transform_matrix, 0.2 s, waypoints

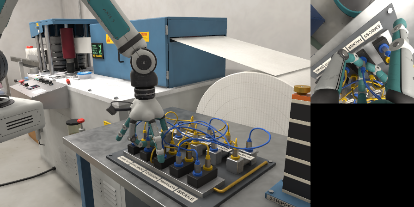R 319 -352 865, 0 -1 -100, 95 -31 1, 11, tips 0 -10 131, 103 -33 138, 10 11 133, -10 11 133, -94 -30 143. Base. Camera -289 -756 1189, 82 50 -26, 51 -86 -3
matrix: 0.307 0.952 0.004 0.319 0.952 -0.307 -0.005 -0.352 -0.003 0.006 -1.000 0.865; gripper: 0.011; thumb: 0.000 -0.010 0.131; index: 0.103 -0.033 0.138; middle: 0.010 0.011 0.133; ring: -0.010 0.011 0.133; little: -0.094 -0.030 0.143
base: 0.000 0.000 0.000

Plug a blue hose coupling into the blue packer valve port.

matrix: 0.316 0.949 -0.006 0.318 0.949 -0.316 0.002 -0.352 0.000 -0.007 -1.000 0.863; gripper: 0.008; thumb: 0.000 -0.015 0.131; index: 0.109 -0.035 0.132; middle: 0.009 0.012 0.131; ring: -0.008 0.012 0.131; little: -0.108 -0.035 0.133
base: 0.000 0.000 0.001
